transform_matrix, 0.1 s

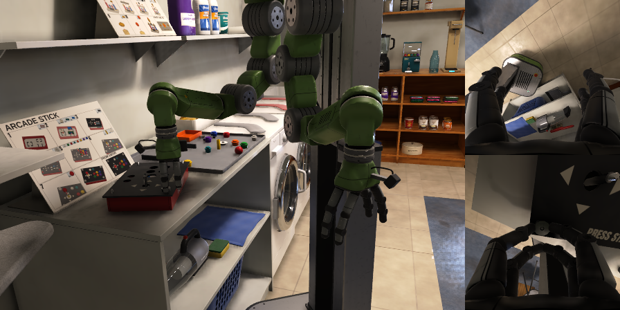R 451 62 71, -1 0 -100, -7 -100 0, 18, tips 19 -17 146, 18 17 146, -18 6 141, -18 -5 141. L 86 440 75, 0 0 -100, 92 39 0, 126, tips 18 74 147, 18 -74 147, -18 -74 147, -18 74 147. Base. Camera 498 1123 477, -20 -93 -29, -97 23 -5
right matrix: 0.998 -0.070 -0.008 0.451 -0.070 -0.998 -0.003 0.062 -0.007 0.003 -1.000 0.071; gripper: 0.018; thumb: 0.019 -0.017 0.146; index: 0.018 0.017 0.146; middle: -0.018 0.006 0.141; ring: -0.018 -0.005 0.141
left matrix: -0.385 0.923 -0.001 0.086 0.923 0.385 -0.001 0.440 0.000 -0.001 -1.000 0.075; gripper: 0.126; thumb: 0.018 0.074 0.147; index: 0.018 -0.074 0.147; middle: -0.018 -0.074 0.147; ring: -0.018 0.074 0.147
base: 0.000 0.000 0.000

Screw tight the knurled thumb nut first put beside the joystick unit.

right matrix: 0.845 -0.534 -0.006 0.454 -0.534 -0.845 -0.004 0.070 -0.003 0.007 -1.000 0.071; gripper: 0.003; thumb: 0.019 0.004 0.137; index: 0.018 -0.010 0.133; middle: -0.018 -0.008 0.134; ring: -0.018 0.010 0.134
left matrix: -0.385 0.923 -0.001 0.086 0.923 0.385 0.001 0.440 0.001 -0.001 -1.000 0.075
